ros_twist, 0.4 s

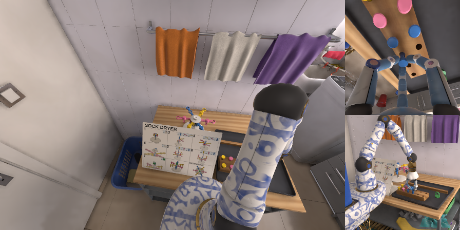R 331 -220 82, 0 1 -100, 52 -85 0, 18, tips 0 -16 146, 16 9 146, -15 8 146. Base. Camera 18 164 797, 66 11 -74, 17 -99 0

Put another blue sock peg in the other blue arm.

twist: {linear: {x: -0.001, y: 0.000, z: 0.108}, angular: {x: 0.00, y: 0.00, z: 0.00}}
gripper: {position: 0.004}
thumb: {thumb_x: 0.000, thumb_y: -0.001, thumb_z: 0.002}
index: {index_x: 0.000, index_y: 0.000, index_z: 0.000}
middle: {middle_x: 0.000, middle_y: 0.000, middle_z: 0.000}
cmd_vel: {linear: {x: 0.000, y: 0.000}, angular: {z: 0.000}}
